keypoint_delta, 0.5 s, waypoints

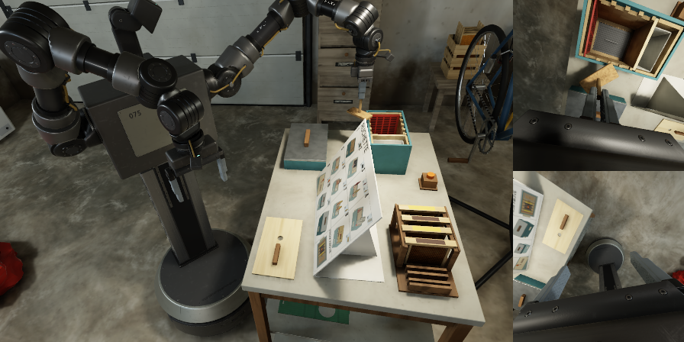R -193 536 600, 0 100 0, -85 0 -53, 110. L 328 605 1114, 0 100 0, -15 0 -99, 8. Base. Camera 846, -7 64 77, 99 10 0

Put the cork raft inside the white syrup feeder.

L553492403512501508487501488 B500500500
